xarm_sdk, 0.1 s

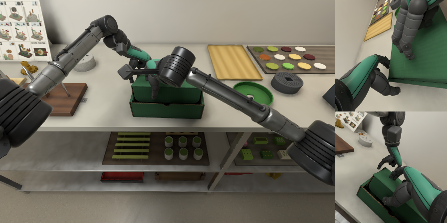R 552 52 961, 21 18 -96, 94 22 25, 63, tips 15 9 124, 24 86 125, 6 88 125, -10 40 66, -22 39 59. L 665 102 915, -4 7 -100, -47 88 8, 69, tips 15 -4 124, 24 -88 126, 6 -89 126, -10 -40 66, -21 -39 60. Base. Head 0 41. Camera 133 0 1304, 67 0 -74, 0 -100 0
right.set_servo_cartesian([552.4, 51.6, 961.1, 165.6, -6.9, 104.9])
right.set_gripper_position(556)
right.move_thumb(15.1, 8.8, 124.3)
right.move_index(24.1, 85.6, 124.8)
right.move_middle(6.4, 87.5, 124.9)
right.move_ring(-9.6, 40.3, 66.0)
right.move_little(-21.6, 39.0, 59.2)
left.set_servo_cartesian([664.6, 101.8, 915.0, 175.5, -0.1, -152.2])
left.set_gripper_position(615)
left.move_thumb(15.1, -4.3, 124.4)
left.move_index(23.7, -88.4, 125.9)
left.move_middle(6.1, -89.2, 125.7)
left.move_ring(-9.9, -39.9, 65.8)
left.move_little(-21.0, -38.8, 59.6)
base.move(0.0, 0.0, 0.0)
head.move(0.0, 41.4)

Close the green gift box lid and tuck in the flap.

right.set_servo_cartesian([550.3, 50.2, 956.6, 167.4, -5.8, 105.2])
right.set_gripper_position(664)
right.move_thumb(13.1, -1.2, 125.3)
right.move_index(23.1, 92.6, 125.9)
right.move_middle(6.4, 94.5, 125.9)
right.move_ring(-9.7, 40.2, 65.4)
right.move_little(-21.4, 39.0, 59.2)
left.set_servo_cartesian([664.4, 102.2, 914.6, 175.4, -0.1, -152.4])
left.set_gripper_position(607)
left.move_thumb(15.1, -3.9, 124.5)
left.move_index(24.2, -85.9, 126.1)
left.move_middle(6.0, -89.4, 125.7)
left.move_ring(-9.9, -40.0, 65.9)
left.move_little(-20.7, -38.8, 59.7)
base.move(0.0, 0.1, 0.0)
